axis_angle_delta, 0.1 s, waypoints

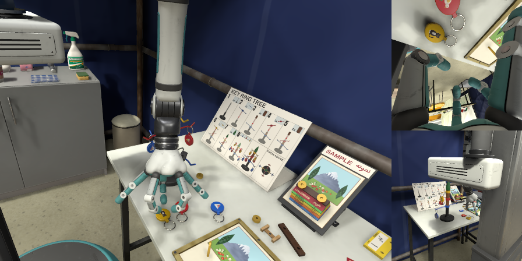R 289 -331 851, -22 -37 -90, -43 -80 43, 50, tips 0 -33 134, 113 -37 129, 19 26 134, -20 26 134, -113 -36 129. Base. Camera 35 -673 1291, 62 64 -45, 76 -64 11

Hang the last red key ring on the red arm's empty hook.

position: 0.9 0.9 -0.5; rotation: 0.30 0.17 0.94 27.3; gripper: 5.0; thumb: 0.0 0.0 -0.1; index: -0.1 0.0 0.1; middle: 0.0 0.1 0.0; ring: 0.0 0.1 0.0; little: 0.0 0.0 0.0
